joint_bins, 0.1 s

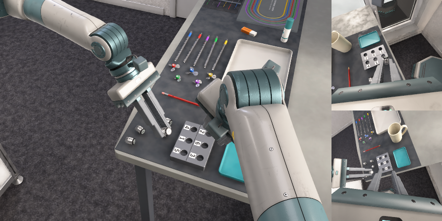R joints 94 22 -82 91 -87 72 -125, 677 38 206, 18 43 -88, 28 -88 -37, 36. L joints 93 55 -99 114 91 -48 -6, 616 176 97, 27 -51 -82, -89 -45 -1, 18. Torso joints 653. Camera 386 -295 742, 31 60 -74, 89 -45 0

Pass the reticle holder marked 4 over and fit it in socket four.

123 128 129 131 124 119 126 71 123 129 130 128 126 142 128 0 128
